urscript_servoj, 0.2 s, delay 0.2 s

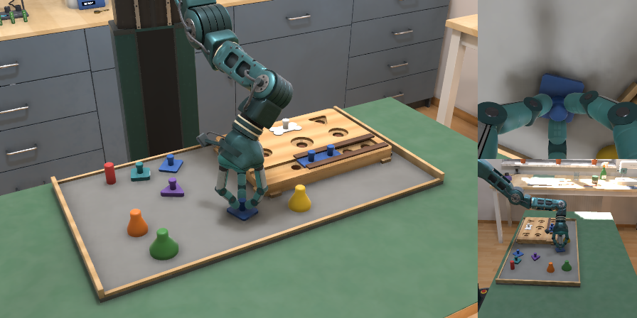R joints -11 40 44 -40 -86 -86, 587 30 41, 0 0 -100, -18 98 0, 15, tips 0 -15 153, 14 8 152, -14 8 153. Torso joints 757. Base. Camera 1495 -284 699, -82 28 -50, 33 94 -2
servoj([-0.1987, 0.7052, 0.7620, -0.6985, -1.5017, -1.4930])
rq_move(228)
set_thumb([0.000, -0.015, 0.153])
set_index([0.014, 0.008, 0.152])
set_middle([-0.014, 0.008, 0.153])
set_torso([0.757])
set_base([0.000, 0.000, 0.0000])

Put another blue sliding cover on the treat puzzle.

servoj([-0.2001, 0.6923, 0.8068, -0.6980, -1.5103, -1.5324])
rq_move(255)
set_thumb([0.000, -0.001, 0.145])
set_index([-0.004, -0.002, 0.141])
set_middle([0.005, -0.002, 0.141])
set_base([0.000, 0.000, 0.0002])
